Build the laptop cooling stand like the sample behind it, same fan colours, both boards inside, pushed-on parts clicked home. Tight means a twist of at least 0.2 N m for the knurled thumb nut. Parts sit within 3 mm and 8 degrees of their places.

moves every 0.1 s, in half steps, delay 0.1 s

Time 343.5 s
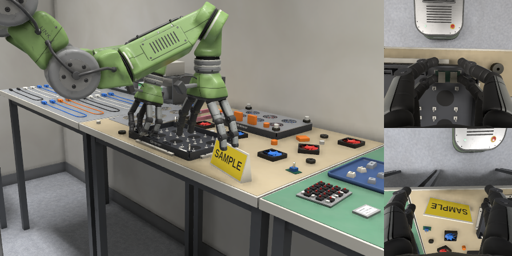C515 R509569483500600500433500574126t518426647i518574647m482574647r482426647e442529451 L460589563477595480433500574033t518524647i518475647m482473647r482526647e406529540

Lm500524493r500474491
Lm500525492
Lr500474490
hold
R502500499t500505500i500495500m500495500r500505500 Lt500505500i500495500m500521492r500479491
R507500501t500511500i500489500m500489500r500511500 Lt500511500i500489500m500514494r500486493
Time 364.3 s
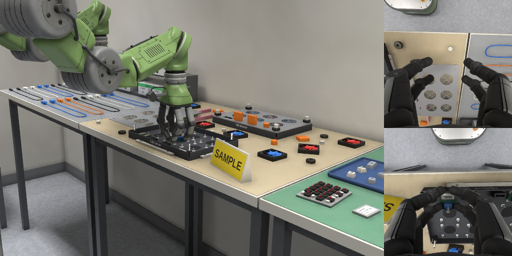C515 R489585529500600500433500574006t518488644i518509644m482519647r482481647e449530463 L419565616501600500433500574054t518535647i518465647m482465646r482535646e387522548

R498522496
R499518498
R499516498
R499510498
hold
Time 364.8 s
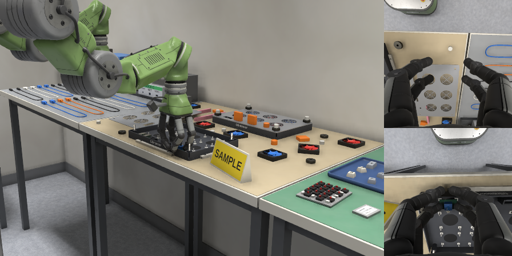C515 R489590529500600500433500574006t518488644i518509644m482519647r482481647e449531463 L419564616501600500433500574054t518535647i518465647m482465646r482535646e387522548

hold
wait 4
R499508498
R499514498
R498518496
R498522496
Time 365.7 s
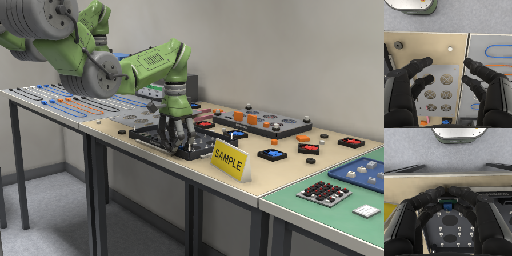C515 R489590529501600501433500574006t518488644i518509644m482519646r482480646e449531463 L418564615501600500433501574054t518535647i518465647m482465646r482535646e387522548

R500522496
R500520496m500491498
R500510496
R500500496
R500498496
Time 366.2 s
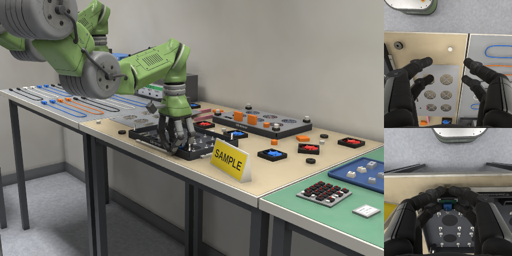C515 R489590529501600500433501574006t518488644i518509644m482519646r482480646e449531463 L419565616501600500433500574054t518535647i518465647m482465646r482535646e387522548

hold
hold
hold
Rr500510497
hold
hold
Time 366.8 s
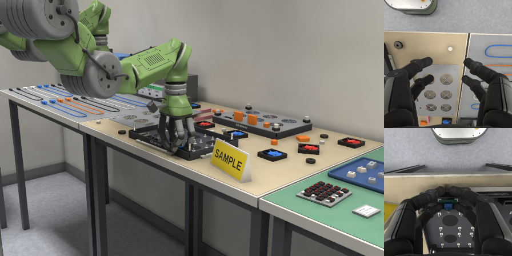C515 R489590529501600500433500574006t518488644i518509644m482519647r482481647e449531463 L419565616501600500433500574054t518535647i518465647m482465646r482535646e387522548

hold
R498506496
R499512498
R498516496
R498522496
R498528496
R500532496
